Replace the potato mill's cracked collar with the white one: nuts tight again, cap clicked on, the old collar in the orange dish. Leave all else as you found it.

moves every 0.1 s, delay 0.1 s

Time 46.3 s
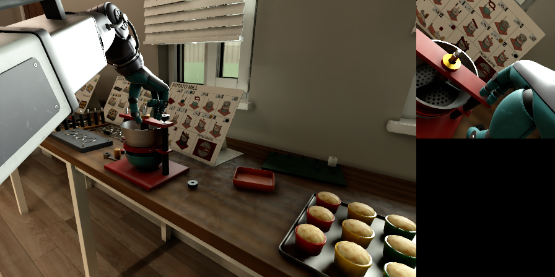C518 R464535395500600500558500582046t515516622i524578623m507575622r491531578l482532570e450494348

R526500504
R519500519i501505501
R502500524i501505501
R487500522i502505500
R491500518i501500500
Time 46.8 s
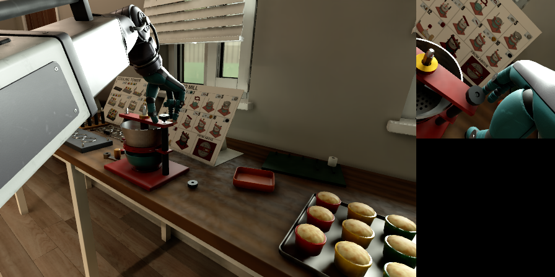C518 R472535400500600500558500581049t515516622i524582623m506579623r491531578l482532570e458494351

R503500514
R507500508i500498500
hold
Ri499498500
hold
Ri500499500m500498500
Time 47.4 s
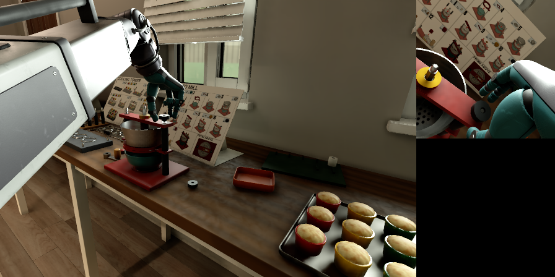C518 R472535405500600500558500581048t515516622i524580623m506579623r491531578l482532570e457494357

Rt500504500i500496500m500495500
Rm500495500
Ri500495500m500495500
Ri500494500m500495500
Rt500502500i500494500m500495500
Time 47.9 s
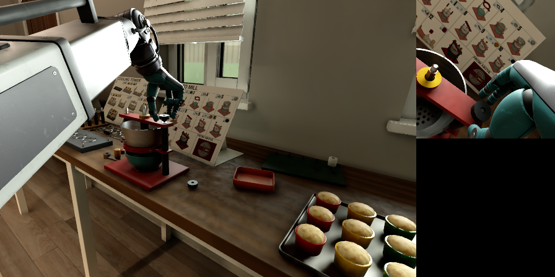C518 R472535405500600500558500582039t515519622i524575623m506573623r491531578l482532570e457494357

Rt500503500i500494500m501495500
Rt500504500i500494500m501495500
Rt500504500i500494500m500495500
Rt500505500i500495500m500499500
Rt500505500i500499500
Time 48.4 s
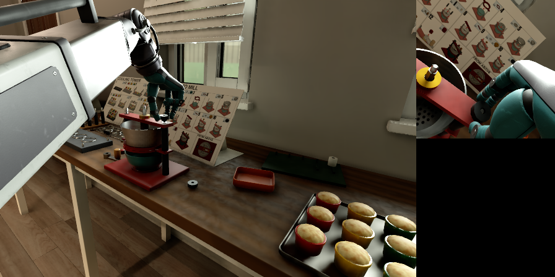C518 R472535405500600500558500581028t515524622i524567623m506567623r491531578l482532570e457494357

R501500500t500505500
Rt500505500
Rt500502499i499495499m500497499
Rt500507497i499491498m500494498r500499497l501500499
Rt501513496i499489498m499491497r500499496l501499496
R501498500t501515495i499489498r500499496l502499496
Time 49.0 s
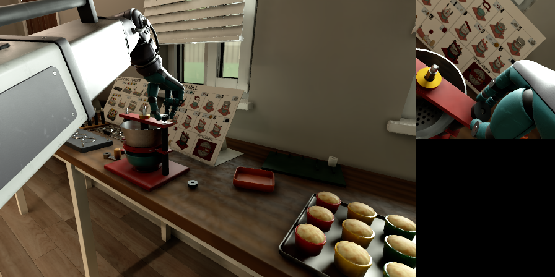C518 R472535405500600500558500582024t515528622i524566623m507567623r492531578l482532570e457494357

R501492499r500499496l502499496
R502485499r500499496l502500496
R505479498t502515496r500499496l501499496
R511477494r500499496l501499496
R525486487i498492498r500499496l500499496
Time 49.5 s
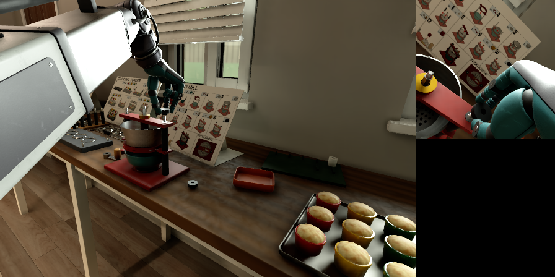C518 R472530405500600500558500581021t515528622i524563623m506565623r492530572l484531563e458489357

R537500480
R541516478t503516495r500499496
R538528479r500499496l500501499
R535535481
R532539483
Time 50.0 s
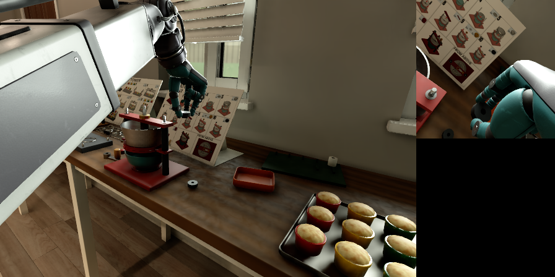C518 R489532395500600500558500582021t515528622i524564623m505565623r492528567l483530558e471492347

R531540484t501515495r500500497l501501499
R531540483
R531540483500501500500
R530541484
R526543486
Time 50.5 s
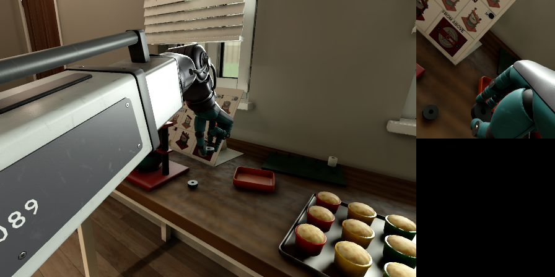C518 R505554385500600500558500581021t515528622i524564623m505565623r492528565l484531556e484510337

R521545489
R512543493
R506537497
R502527500
R501518500
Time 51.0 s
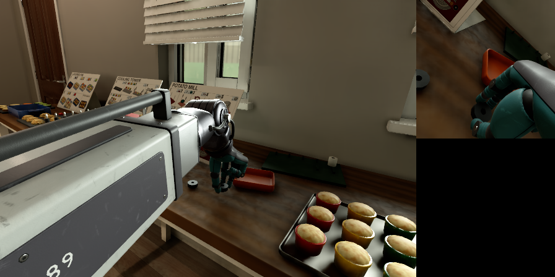C518 R514577380500600500558500581021t515528622i524564623m505565623r492528565l484531556e491529332

R501509500
hold
hold
hold
R500501500t501508498i499495499m500497499
Rt499500500i500501500m500501500r500500501
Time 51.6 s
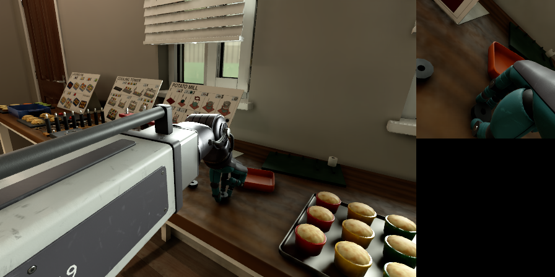C518 R514582380500600500558500581021t515528622i524564623m505565623r492528565l484531556e491533332

Rt500499500r500500499
R501500500t500499500r500500499
Rt500499500i500501500m500501500r500500499
Rt500499500
Rt500495500i500505500m500505500r500500501l500500501
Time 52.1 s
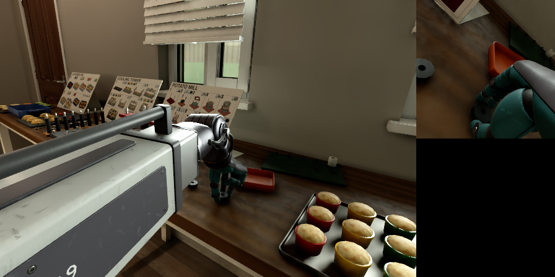C518 R514582379500600500558500581026t515526622i524566623m505567623r492528565l484531556e491533332

Rt500493500i499510500m500508500r499501505l499500502
Ri499508500m501507500r499501505l499500507
Rt500498500r499503507l499501511
R501497501t500501500i500499500m501500500r500502508l499501508
R501486500t500498500i500502500m500502500l500500503
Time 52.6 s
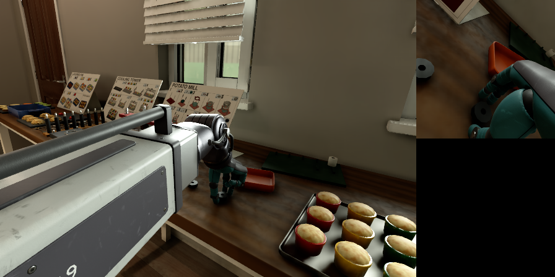C518 R514582379500600500558500581040t515520622i523575623m506575623r491530572l482531564e491533332

R500473501t500495500i500505500m500505500r500501503l500500504
R496460503r500501502l500501504
R490453506l500501504
R483453511
R477455515
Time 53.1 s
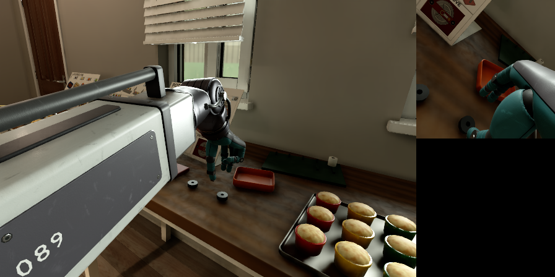C518 R511563381500600500558500581049t515516622i524580623m506580623r492532578l482532570e489520333

R473457517
R471458518
R471459518
R470460519
R468464520
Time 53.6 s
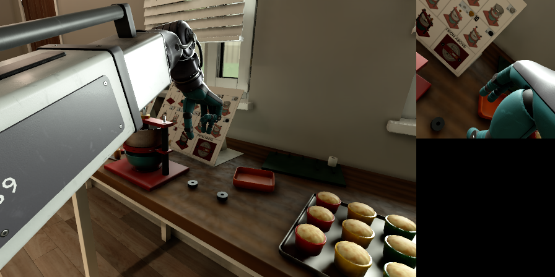C518 R495540391500600500559500581049t515515622i524580623m506580623r492532578l482532570e477500342

R464469522
R461476524
R458482526
R457488527
R456492527
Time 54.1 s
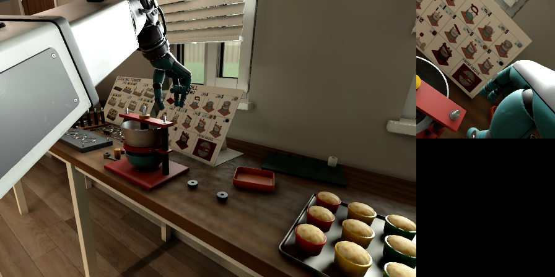C518 R474526405500600500559500581049t515515622i524580623m506580623r492532578l482532570e461486355

R457495527
R461498524
R472505517500499501500
R485510510
R495508504
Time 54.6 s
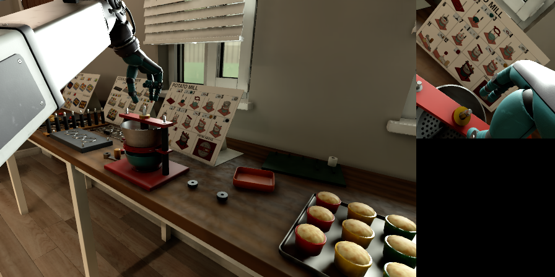C518 R455526417500600499558500581049t515515622i524580623m506580623r492532578l482532570e443484369

R499502501
hold
hold
R502509501
R501519501
R501525501
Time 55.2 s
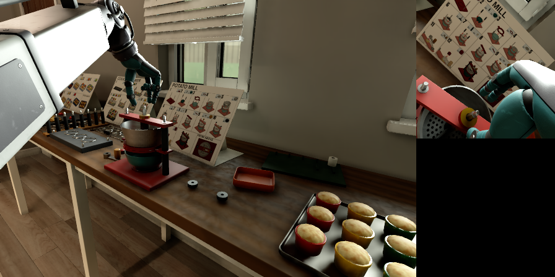C518 R454529418500600500558500581049t515515622i524580623m506580623r492532578l482532570e442487369

R501525501
R502521500
R502515500
R501508500
hold
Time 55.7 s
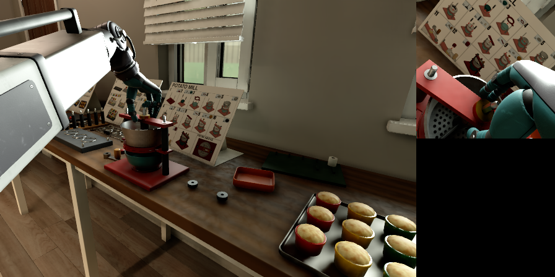C518 R454540418500600500558500582049t515515622i524580623m506580623r492532578l482532570e442497369

hold
hold
Rt500505500m500496500
Rt500506500i500499500m500495500
Rm500495500
Rt500503500m500495500
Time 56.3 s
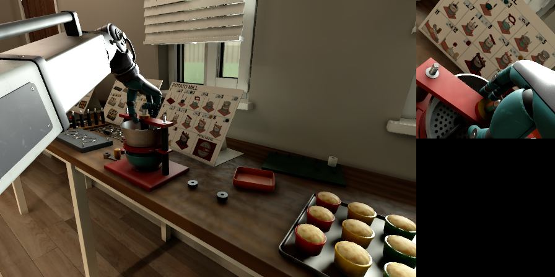C518 R453541418500600500558500582043t515520622i523579623m506576623r492532578l482532570e442498369

Rt500502500i500498500m500495500
Rt500503500m500495500
Rt500504500m500499500
Rt500499500i500497500
Ri500493500
Ri500492500
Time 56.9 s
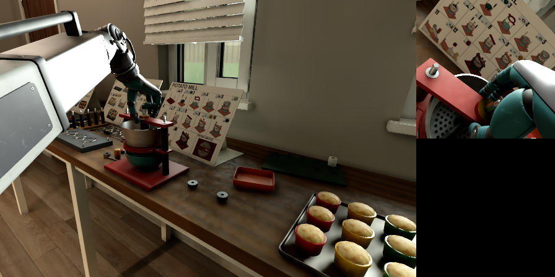C518 R453541418500600500558500582038t515521622i523576623m506573623r492532578l482532570e442498369

Ri500492500
Rt501506499i500495499m500496499
Rt502517496i499490498m500491497r500499496l501499498
Rt503528491i498484496m499486495l501499496
R501496500t503530489i498482496m499485495r500499496
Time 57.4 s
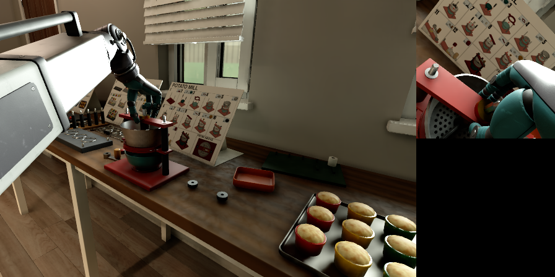C518 R454541418500600500558500581033t515523622i524571623m507571623r492531577l482532569e442498369

R501489500i498482496m499484495r500499496l502499496
R501484499r500499496l502500496
R501483499r500499496l501500496
R501482500r500499496l501499496
R501482500r500499496l500499496
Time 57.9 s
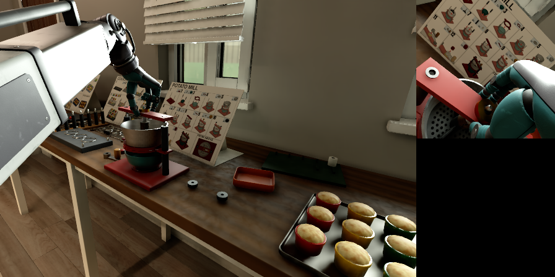C518 R454535418500600500558500582032t515523622i524571623m506571623r492530571l484531562e442493369

R502482500r500499496
R502482499r500499496
R509483495r500500496l500501498
R520486489
R532489482
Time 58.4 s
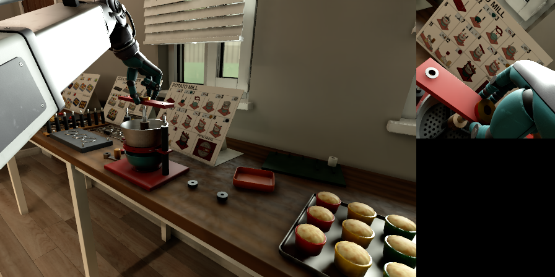C518 R456526417500600500558500582032t515523622i524570623m506570623r492529566l483530557e443485369

R542495477r500500497
R547499474
R548499473
R548499473
R548500473
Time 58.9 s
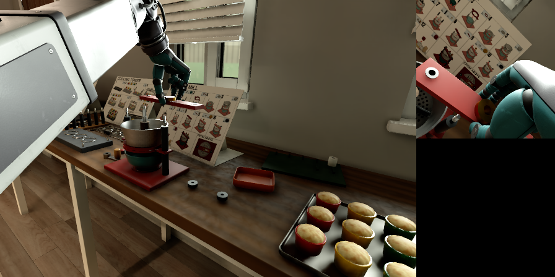C518 R478524403499600500558500582032t515523622i524570623m506570623r492529564l483531556e461484356

R546506473500501499500
R544515475
R537527479
R527540485
R516548491
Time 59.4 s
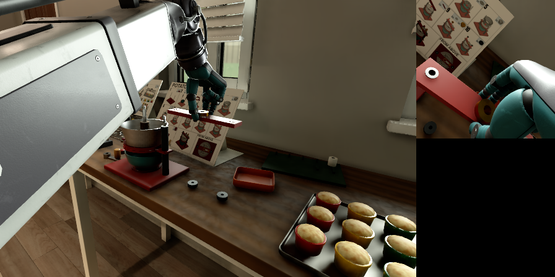C518 R500533389500600500558500581032t515523622i524570623m506570623r492529564l483531556e479490343

R509552496
R505551498
R504549498
R503543498
R502533499
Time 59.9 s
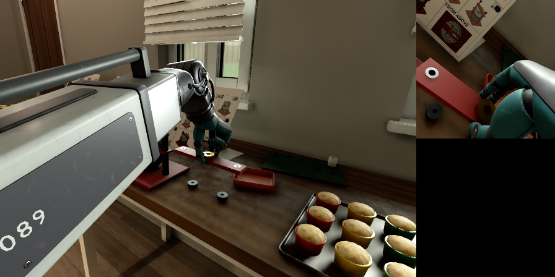C518 R504561387500600500558500581032t515523622i524570623m506570623r492529564l483531556e482514339

R501519500
R501507500
hold
R501499500
hold
R501504500
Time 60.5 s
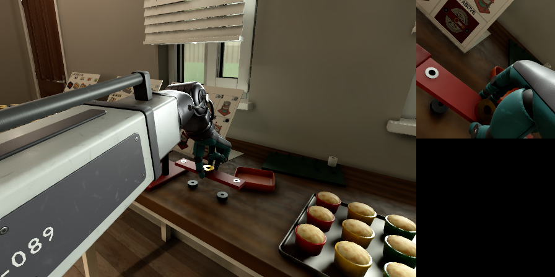C518 R504569387500600500558500581032t515523622i524570623m506570623r492529564l483531556e483522338

R501512500
R501517500
R501519500
R501517500
R501513500
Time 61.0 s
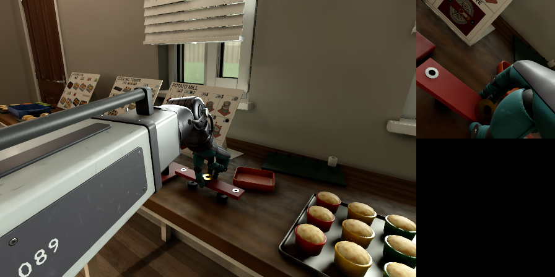C518 R504577387500600500558500581032t515523622i524570623m506570623r492529564l483531556e482528338

R501508500t502530489
hold
hold
hold
R501501500t502523493i499487498m500488496
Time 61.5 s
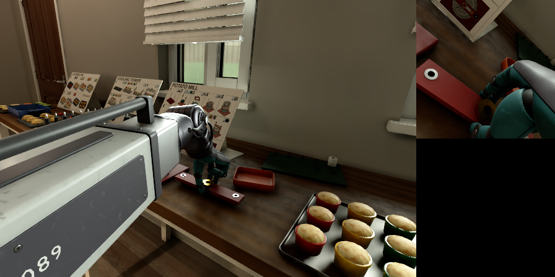C518 R504580387500600500558500581032t514523622i524570623m506570623r492529564l483531556e482531338

Rt501508498i500496499m500496499r500500499
R501500500t500499500i500501500m500501500r500500499
Rr499500500
Ri500501500m500501500r499500500
Rt500499500i500501500r500500499
Rt500497500i500503500m500503500r500500499
Rt501494500i500506500m500507500r500500503l500500504
Rt501493500i500507500m500508500r500501507l500500505
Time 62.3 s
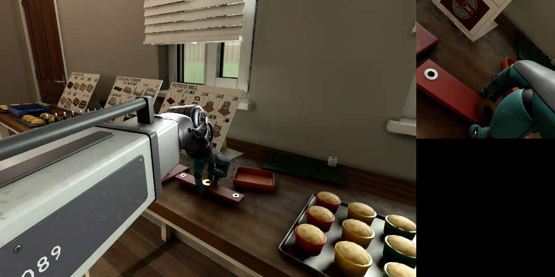C518 R504580387500600500558500581038t514520622i524573623m506573623r492529565l483531557e482531338

Rt501496500m500505500r500501505l500501510
Rr500500503l500500505
R501496500t500503500m500496500r499502508l499502509
R501485500t500505500i500499500
R499473501t500504500
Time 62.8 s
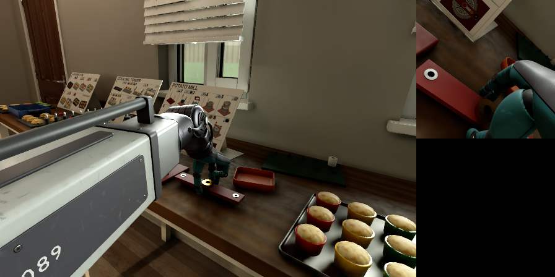C518 R504579387500600500558500581050t515515622i524580623m506580623r492529573l482531565e482530338

R495462504
R489455507i500498500
R483453510
R478454513
R476455515i500498500
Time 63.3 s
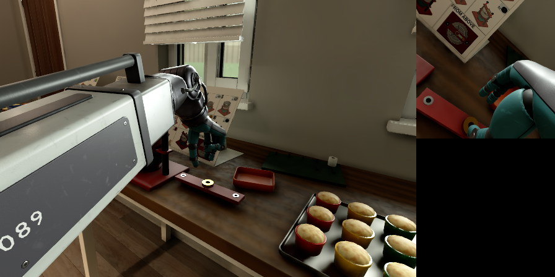C518 R499558390500600500558500581043t515519622i524578623m506576623r491531579l481533570e479514341

R475456516
R473458517
R471460518
R467465520
R463471522500499501500
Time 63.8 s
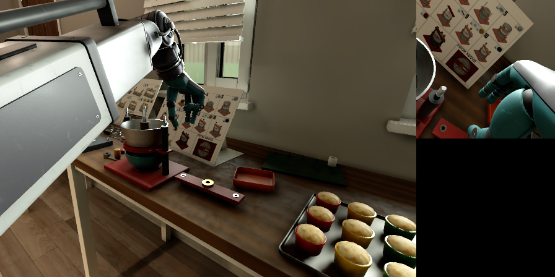C518 R484535399501600500559500581042t515519622i524576623m506576623r491531579l481533570e467493351

R459480525
R457487526
R458492526
R462496523
R473504517
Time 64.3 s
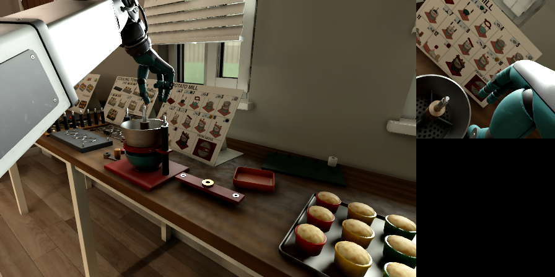C518 R462524413500600500558500581042t515519622i524576623m506576623r491531579l481533570e449484365

R485510510
R494508504
hold
hold
hold
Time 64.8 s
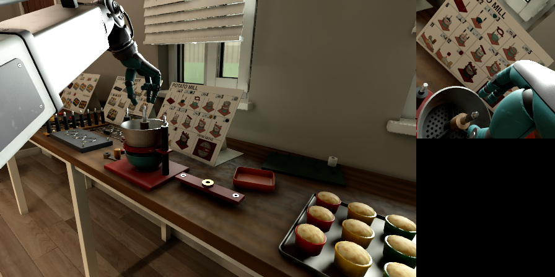C518 R453527418500600500558500581042t515519622i524576623m506576623r491531579l481533570e442486370

R502512500
R503524500
R503531500
R502531500
R501528499
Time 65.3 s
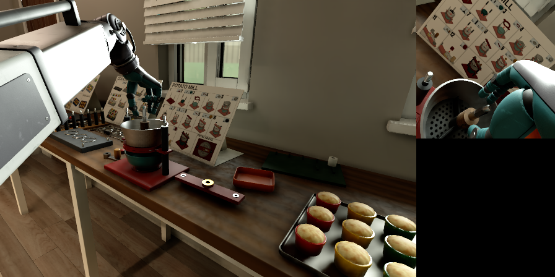C518 R454537418500600500558500582042t515519622i524576623m506576623r491531579l481533570e442493369

R501520500
R501511500
hold
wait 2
Rt500503500i500493500m500495500
Rt500505500i500492500m500494500
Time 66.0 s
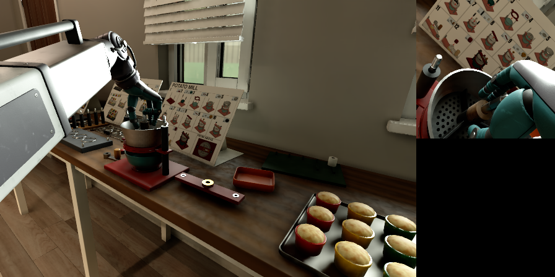C518 R454545418500600500558500582042t515519622i524576623m506576623r491531579l481533570e442501369

Ri500492500m500494500
Rt500505500i500492500m500494500
Rt500504500i500492500m500494500
Rt500505500i500493499m500494500
Rt500505500i500499500m500494500
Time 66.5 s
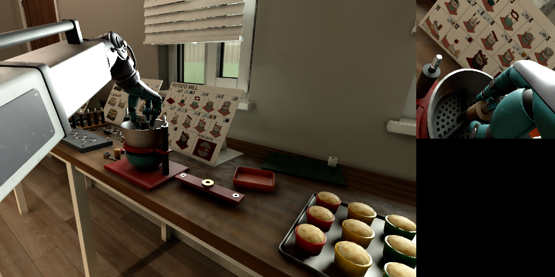C518 R454545418500600500558500582026t515525622i524564623m506567623r491531579l481533570e442501369

Rt500501500m500494500
Rt500503499i499498500m500498499l501500500
Rt500508498i499495499m500496498r500499498l501499499
Ri499495499r500499496l501499496
Rt501509497i499495499m500495498l502499496
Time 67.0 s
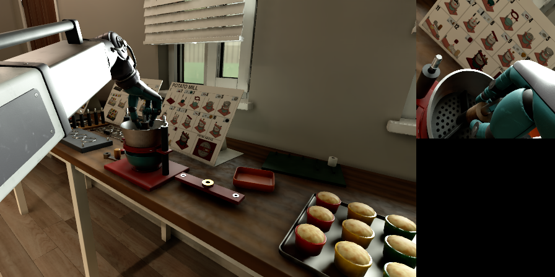C518 R454545418500600500558500582021t515527622i524562623m507564624r491531578l482532570e442501369

R501493500t501510497r500499496l502499496
R501483500t501509497m499495498r500499496l502500496
R501474500r500499496l501499496
R502470500r500499496l501499496
R502469500r500499496l500499496
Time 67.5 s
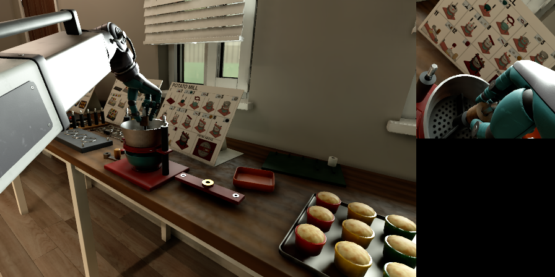C518 R454538418500600500558500582020t515527622i524562623m506563623r492530573l484531563e442496369

R501469500
R507471499r500499496
R517475497r500499496l500501498
R531485496t500510498r500500496
R543499495
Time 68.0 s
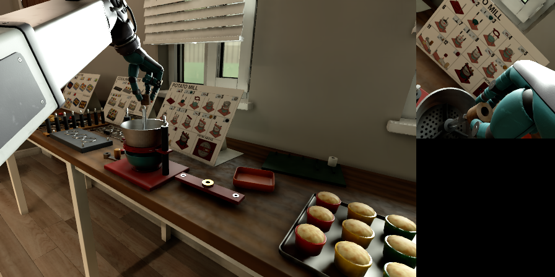C518 R457523417500600500558500582020t515527622i524561623m506563623r492528568l483530559e445482369

R549511494t500510497m500495498r500500497
R550518493t501512497i499495499m500494498r500500497
R548522493t501513496l501500500
R547524494i499494498m500493497
R547524494i499494499r500501498
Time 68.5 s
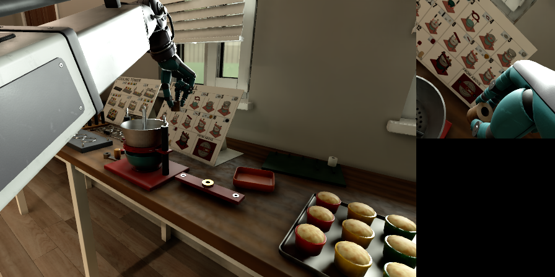C518 R481529413499600500558500582020t514527622i523561623m506563623r492528565l483531557e466487365

R547525494
R548525494
R547525493
R547524493
R547524494
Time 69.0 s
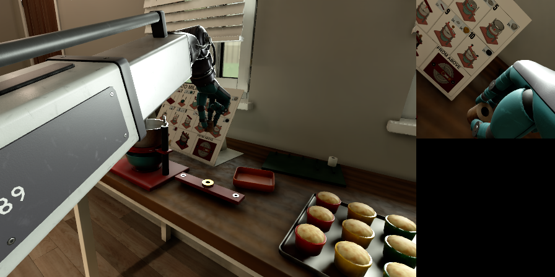C518 R506542409499600500558501582019t514527622i523561623m506563623r492529565l483531556e486499361

R547524494
R547525493
R545525493
R543524494
R535523495
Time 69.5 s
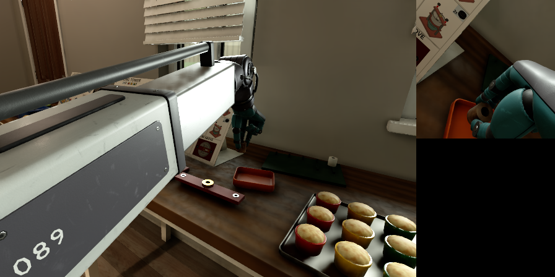C518 R530556405499600500558501582019t514527622i523561623m506563623r492529565l483531556e507510358

R522521497
R511516499
hold
hold
R500500500500500499500
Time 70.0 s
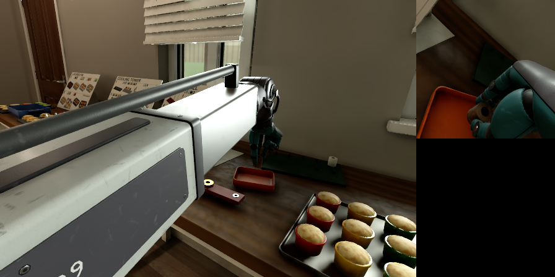C518 R541565403499600500558501582019t514527622i523561623m506563623r492529565l483531556e516518357

hold
hold
R500510500
R500520500
R500524500
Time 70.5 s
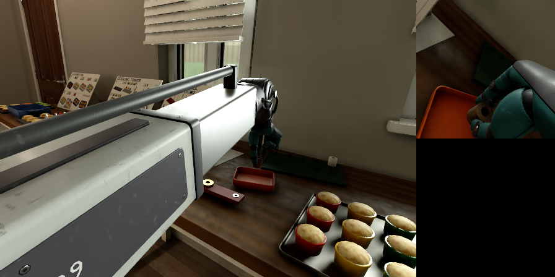C518 R541567403500600500558500582019t514527622i523561623m506563623r492529565l483531556e516519357

R500525499
R501521499
R501514500
R501507500
hold
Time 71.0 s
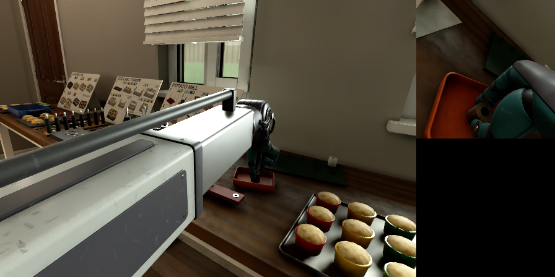C518 R541578403500600500558500582019t514527622i523561623m506563623r492529565l483531556e516529356

hold
hold
Rt501507498i500497499m500497499r500500499
R500501500t500499500i500499500m500499500r499500500l500500499
R500500500i500501500m500501500r499500500l499500500
Rr500500499l500500501
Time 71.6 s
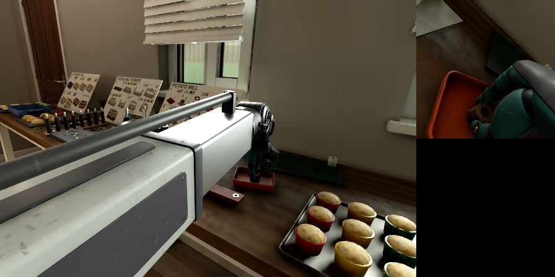C518 R541579403500600500558500582021t514526622i524561623m506563623r492529565l483531556e515530356

Rt500500499i500502501m500502500r501500500l501500501
Rt500499500l501500500
Rt500495500i500506500m500505500r500500501l500500501
Rt501493500i500511500m500509500r499500503l500499505
Rt501495500i500510500r499502509l499500509
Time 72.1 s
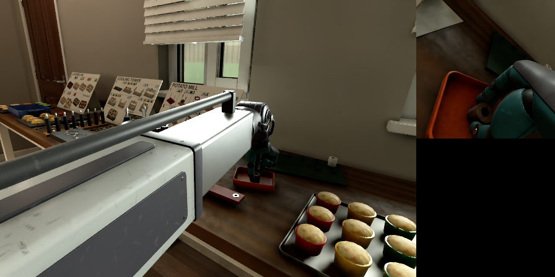C518 R541579403500600500558500582029t514523622i524566623m506567623r492529565l483531557e515530356

Rt501499500l500500506
Rr500501506l500502508
R501498500r500501503
R501490500t500501500r500501503l500501503
R501482500r499501503l500501502
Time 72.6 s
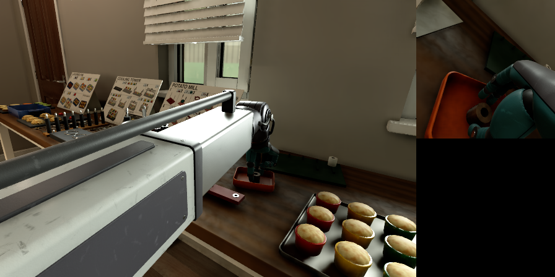C518 R541578403500600500558500582039t515520622i524574623m506574623r492531576l483532567e515529356

R501475500l500501502
R501473500r500500501l500500503
R501476500l500500502
R500483500
R500491500l500500501
